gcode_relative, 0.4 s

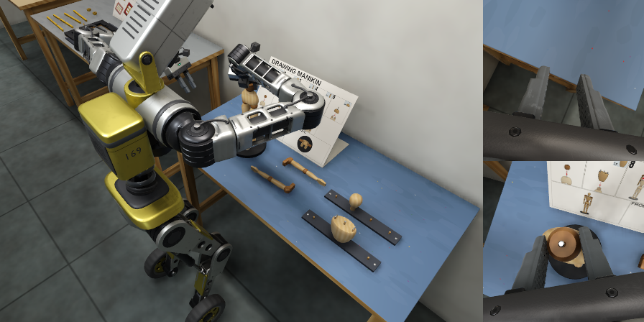R 450 40 290, 47 30 -83, 53 -85 0, 34. L 383 352 155, 16 -56 -82, -97 -26 -1, 31. Base. Camera -257 -738 979, 45 53 -72, 75 -66 -1

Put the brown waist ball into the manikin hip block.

T1 G91 G1 X0.1 Y-0.3 Z-8.6 A0.0 B0.0 C0.0 S24.6
